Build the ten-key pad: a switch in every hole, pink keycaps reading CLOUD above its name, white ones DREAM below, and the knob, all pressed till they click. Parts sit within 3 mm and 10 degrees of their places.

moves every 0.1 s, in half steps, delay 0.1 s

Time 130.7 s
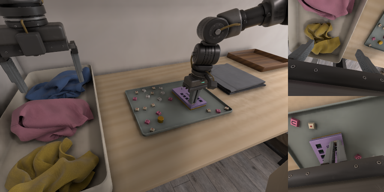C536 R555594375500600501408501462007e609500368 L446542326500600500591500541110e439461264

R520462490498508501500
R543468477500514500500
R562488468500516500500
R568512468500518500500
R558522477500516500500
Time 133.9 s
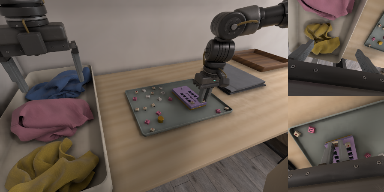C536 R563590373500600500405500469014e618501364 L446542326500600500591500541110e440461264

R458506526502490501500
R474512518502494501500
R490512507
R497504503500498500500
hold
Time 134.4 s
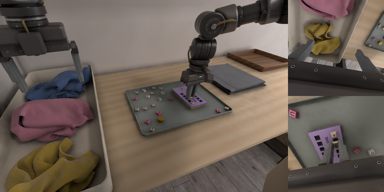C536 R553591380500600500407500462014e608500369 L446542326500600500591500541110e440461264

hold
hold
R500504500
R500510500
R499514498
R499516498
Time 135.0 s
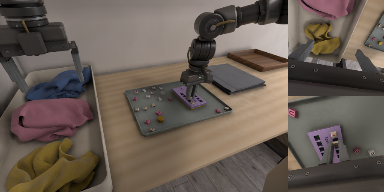C536 R553592380500600500408500462014e607500369 L446542326500600500591500541110e440461264

R500514500
R500512500
hold
hold
hold
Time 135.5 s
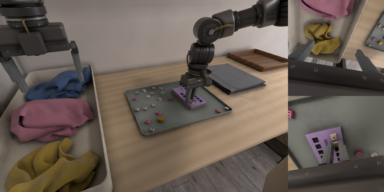C536 R553595380500600500408501462014e607501369 L446542326500600500591500541110e440461264

R499500498500500500510
R499500498500500500504
hold
hold
R500498500
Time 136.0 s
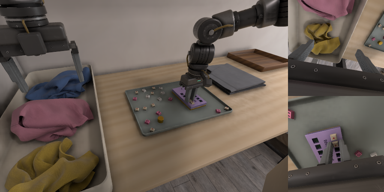C536 R553596380500600500408500462018e607501369 L446542326500600500591500541110e440461264

R500488500
R500478500500500500490
R500482500
hold
R500506500
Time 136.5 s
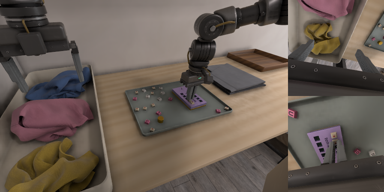C536 R553593380500600500408500462007e608500369 L446542326500600500591500541110e440461264

R500516500
R500524500
R500526500
R500526500
R502526499498500501500
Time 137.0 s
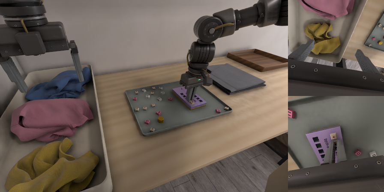C536 R553594380500600501408501462007e607501369 L446542325500600500591500541110e440461264

hold
hold
hold
R502510499498500501518
R498492499e502488499
R487472499
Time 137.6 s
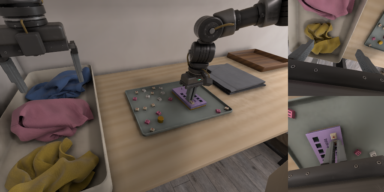C536 R553594380500600501408500462009e607501369 L446542326500600500591500541110e440461264

R472452497
R443458491
R416476490
R400494491
R398502493
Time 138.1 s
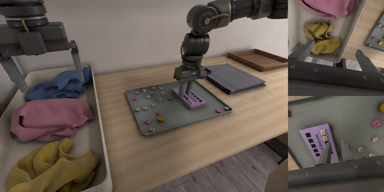C536 R543587379500600500408500462025e599497372 L446542326500600500591500541110e439461264

R400506491e397490517
R404508490500498500500
R414518491
R427528493
R453534497
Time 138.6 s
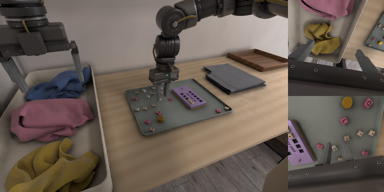C536 R519589377500600500408500461025e574495376 L446542326500600500591500541110e440461264

R475530499
R492518500
R498506499
hold
hold
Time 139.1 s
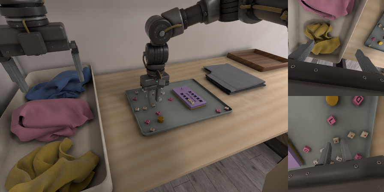C536 R512595376500600500408500461025e566499376 L446542326500600500591500541110e440461264

hold
R498504501500490500500
R496510501500480500500
R496516501500484500500
R498520501
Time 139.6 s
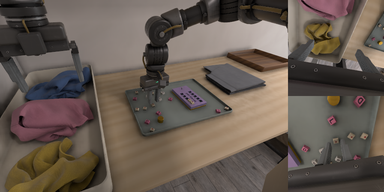C536 R511595376500600500411500455025e566499376 L446542326500600500591500541110e440461264

R501522502
R502522499
hold
hold
hold
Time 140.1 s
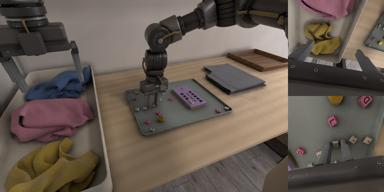C536 R511600376500600500412500453025e565502376 L446542326500600500591500541110e440461264

R500500500500500500475
hold
hold
hold
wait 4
R500484500
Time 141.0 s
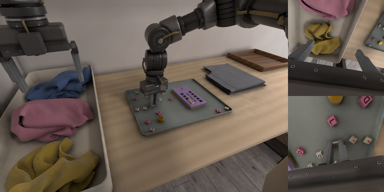C536 R511600376500600500412500453014e565502376 L446542326500600500591500541110e440461264

R506464500
R526448505500502500500e535464500
R553446510500506500500
R579458515500508500500
R599472518500508500500
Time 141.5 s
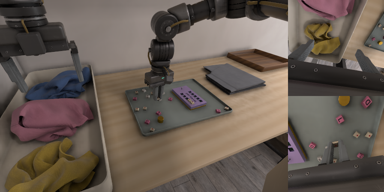C536 R518590378500600500411500455014e571497376 L446542326500600500591500541110e440461264

R610488521500506500500
R608496522500506500500
R599504520499508498500
R583508516e571506480
R561514512499504498500e550508484
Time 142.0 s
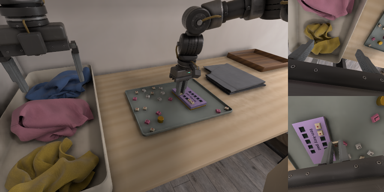C536 R544589383500600500408500461014e597497372 L446542326500600500591500541110e439461264

R540516508500504500500e532506489
R519512503
hold
hold
hold
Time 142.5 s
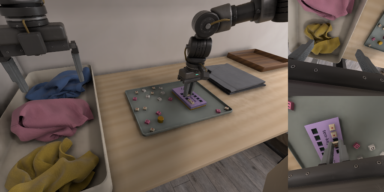C536 R551591384500600500407500462014e605498370 L446542326500600500591500541110e439461264

R500504500
R500510500
R500514500
R500516500
R500516500
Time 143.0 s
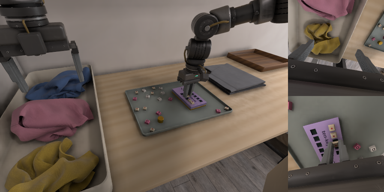C536 R551593384500600500407500462014e605499370 L446542326500600500591500541110e439461264

R499512498
R499506498
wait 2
R500502500500500500510
R500502500500500500504
hold
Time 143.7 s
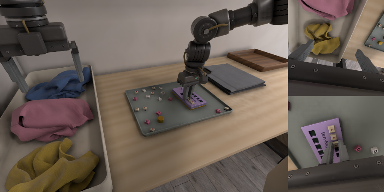C536 R551595384500600500407500462014e604500370 L446542326500600500591500541110e439461264

hold
R500492500
R500480500
R499478498500500500490
R499486498
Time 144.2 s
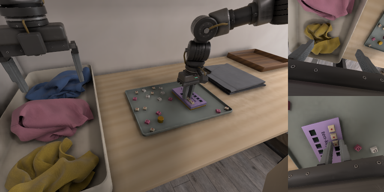C536 R552594384500600500407500462018e604500370 L446542326500600500591500541110e439461264

hold
hold
R500506500
R500514500
R500520500
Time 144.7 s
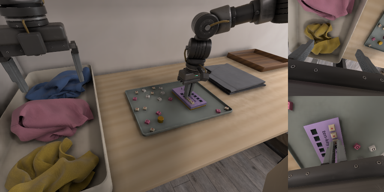C536 R551593384500600500407500462007e605499370 L446542326500600500591500541110e439461264

R498524501
R498526501
R500526500500500500500
hold
R498526501
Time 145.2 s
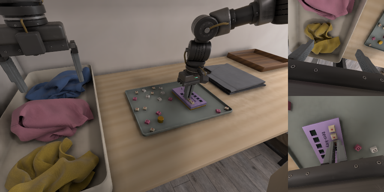C536 R552594384500600501407500462007e604500370 L446542325500600500591500540110e439461264

hold
R498522501498500501518
R498508501
R496492501
R484472511
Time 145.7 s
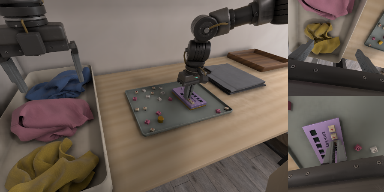C536 R552594384501600501407501462008e604500370 L446542326500600500591500541110e439461264

R469454523501498502500
R444460539500496500500e440470517
R425478552500494500500
R414492564
R413500566500496500500
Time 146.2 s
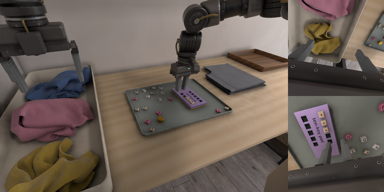C536 R541587391500600500408500460025e594496373 L446542326500600500591500541110e440462264

R414506564500496500500
R417508561500494500500
R426518554
R438526545502496499500e413516500
R459534530e437518499
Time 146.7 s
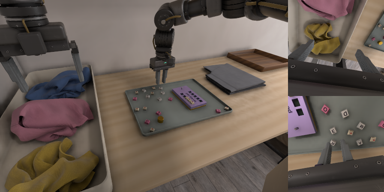C536 R521589407500600499410500457025e567497376 L446542326500600500591500541110e440461264

R478530519502498501500
R494520508
R499506502
hold
hold
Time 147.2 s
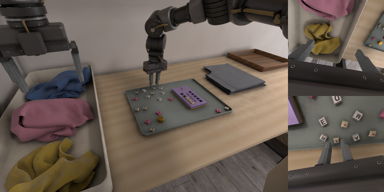C536 R515594412500600500410500455025e558501375 L446542326500600500591500541110e439461264

hold
R499506498500504500500
R498510499500506500500
R498518499500506500500
R498520501
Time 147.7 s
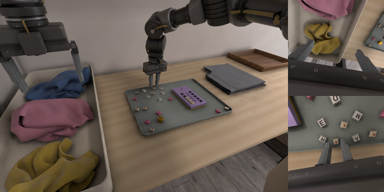C536 R514596412500600500409500458025e558501375 L446542326500600500591500541110e439461264

R500522500
R500520500
R500512500
hold
hold
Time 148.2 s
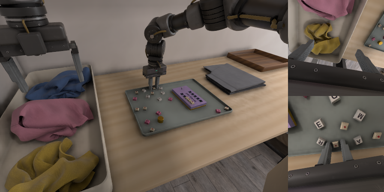C536 R514600412500600500409500459025e557505375 L446542326500600500591500541110e439461264

R501500498500500500475
hold
R500500500
hold
hold
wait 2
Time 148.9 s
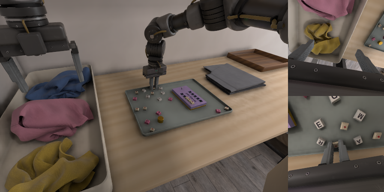C536 R514600412500600500409500459014e557505375 L446542326500600500591500541110e439461264

hold
R501482498
R505464496
R523448485
R545446469499502498500
R572456453e602464502
R588472444498502501500e615476497
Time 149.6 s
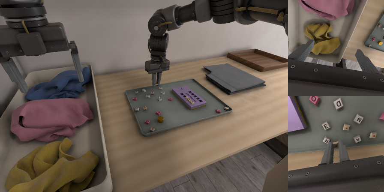C536 R519592409500600501409500459014e565499376 L446542326500600500591500541110e439461264

R599488437498504501500e624490490
R597496437e616500484
R588504442e598506481
R573508450498502499500e584508481
R554514462e556512484
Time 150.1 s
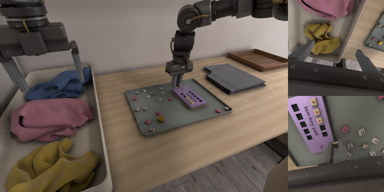C536 R541588394500600501408500461014e594496373 L446542326500600500591500541110e439461264

R535518478500502500500e532510489
R516512489e517506495
R505504496
hold
hold
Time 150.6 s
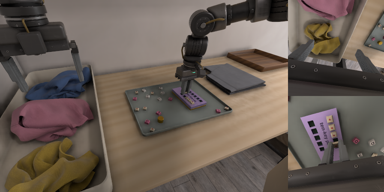C536 R550591389500600500407500462014e602498371 L446542326500600500591500541110e439461264

hold
R500504500
R500510500
R499514498
R499516498
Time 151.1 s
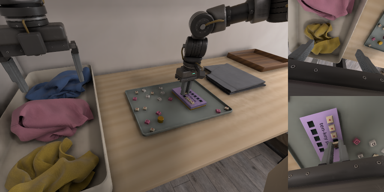C536 R550593389500600500407500462014e602499371 L446542326500600500591500541110e439461264

R500514500
R500512500
hold
hold
hold
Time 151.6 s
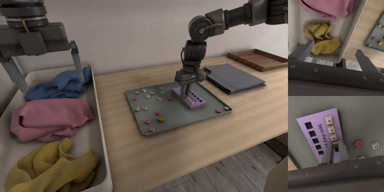C536 R550595389500600500407500462014e601500371 L446542326500600500591500541110e439461264

R500500500500500500510
R500500500500500500504
hold
hold
R499498498
R499488498
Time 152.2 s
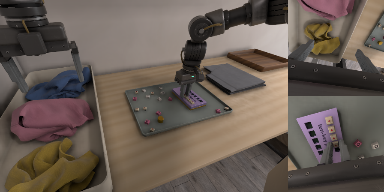C536 R550596389500600500407500462018e601500371 L446542326500600500591500541110e439461264

R500478500
R500480500
hold
hold
R500500500500500500490
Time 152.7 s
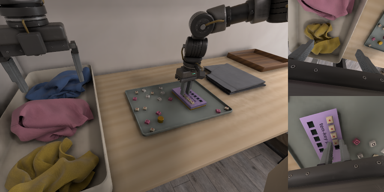C536 R550592388500600500407500462018e602499371 L446542326500600500591500541110e439461264

hold
hold
hold
R500502500
R500508500
R500518500
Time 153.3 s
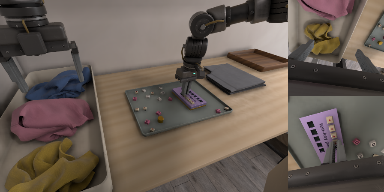C536 R550593389500600500407500462007e602499371 L446542326500600500591500541110e439461264

R500524500
R500526500
R500526500
hold
hold
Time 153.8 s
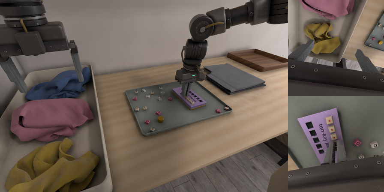C536 R550594389500600501407500462007e602500371 L446542325500600500591500540110e439461264

hold
hold
R500508500498500499520
R496490501
R477470507498504501500
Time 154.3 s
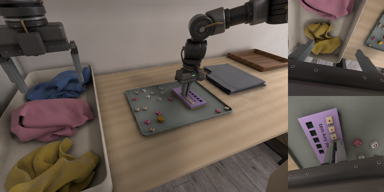C536 R550594389501600500407501462010e601500371 L446542326500600500591500541110e439461264

R453456511501510502500e461474509
R424464519500516500500
R402482528500520500500
R389498533500522500500
R389508535500522500500
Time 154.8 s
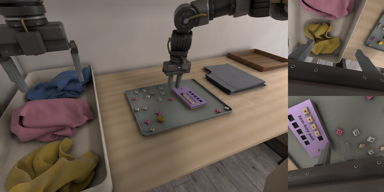C536 R533587393500600500404500474027e589496374 L446542326500600500591500541110e440461264

R400516530500520500500
R419524523500518500500
R446530513502514501500
R469530509502510501500e462512498
R489520505e483506499
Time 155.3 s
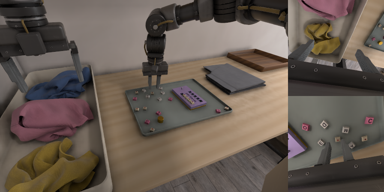C536 R513593399500600500401500489027e564500376 L446542326500600500591500541110e440461264

R497508503500502500500
hold
hold
R499512498
R500526500
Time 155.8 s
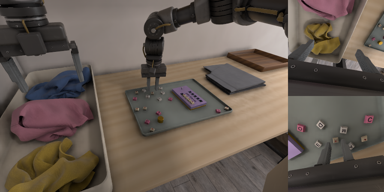C536 R512595400500600500400500490027e562501376 L446542326500600500591500541110e439461264

R500530500
R500524500
hold
R500504500
hold
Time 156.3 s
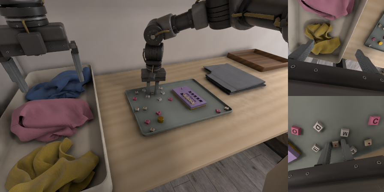C536 R512600400500600500400500490027e561504376 L446542326500600500591500541110e439461264

R500500500500500500473
hold
hold
hold
hold
hold
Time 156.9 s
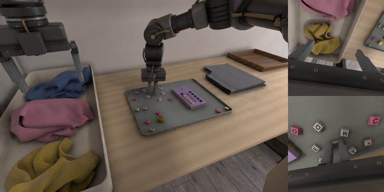C536 R512600400500600500400500490014e561504376 L446542326500600500591500541110e439461264

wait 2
R502484499500498500500
R506468498500496500500
R521452494500492500500
R545448489500488500500
R571456486500484500500
R589470485500480500500e595476496
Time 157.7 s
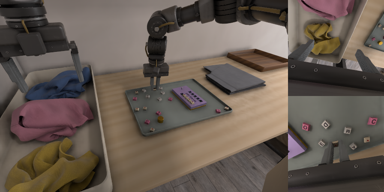C536 R516592399500600500401500485014e567499376 L446542326500600500591500541110e439461264

R599486483498480501500e597484491
R596496481498480501500
R588502481499482498500
R577506485499484498500
R557512490499488498500
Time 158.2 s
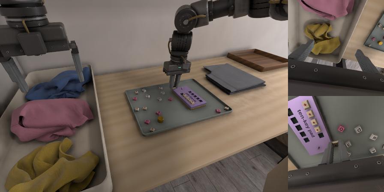C536 R539589395500600500405500469014e591496374 L446542326500600500591500541110e439461264

R538518494500492500500
R517512495500496500500
R506504498
hold
hold
